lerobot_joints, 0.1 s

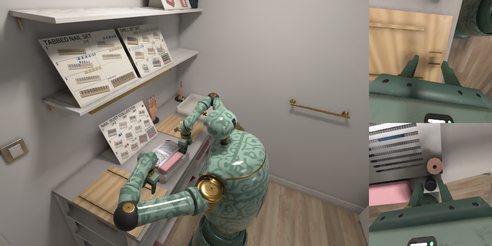R joints 128 46 -118 133 120 -85 109, 394 -181 84, 0 0 -100, -5 -100 0, 37. L joints 117 54 -100 129 129 -104 9, 417 209 114, 1 0 -100, -99 13 -1, 58. Torso joints 219. Base. Camera 12 754 971, 33 -77 -55, -90 -43 7
{"right_j1.pos": 127.9, "right_j2.pos": 46.2, "right_j3.pos": -118.0, "right_j4.pos": 132.6, "right_j5.pos": 120.4, "right_j6.pos": -84.7, "right_j7.pos": 108.9, "right_grip.pos": 33, "left_j1.pos": 116.9, "left_j2.pos": 53.7, "left_j3.pos": -99.8, "left_j4.pos": 128.6, "left_j5.pos": 128.7, "left_j6.pos": -103.9, "left_j7.pos": 8.9, "left_grip.pos": 53, "t1.pos": 219.0, "forward.pos": 0.0, "left.pos": 0.0, "turn_left.pos": 0.0}

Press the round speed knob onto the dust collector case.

{"right_j1.pos": 127.7, "right_j2.pos": 46.0, "right_j3.pos": -118.1, "right_j4.pos": 132.4, "right_j5.pos": 120.4, "right_j6.pos": -84.7, "right_j7.pos": 108.8, "right_grip.pos": 38, "left_j1.pos": 119.1, "left_j2.pos": 46.0, "left_j3.pos": -99.2, "left_j4.pos": 126.7, "left_j5.pos": 131.5, "left_j6.pos": -103.2, "left_j7.pos": 14.0, "left_grip.pos": 54, "t1.pos": 219.1, "forward.pos": 0.0, "left.pos": 0.0, "turn_left.pos": 0.0}
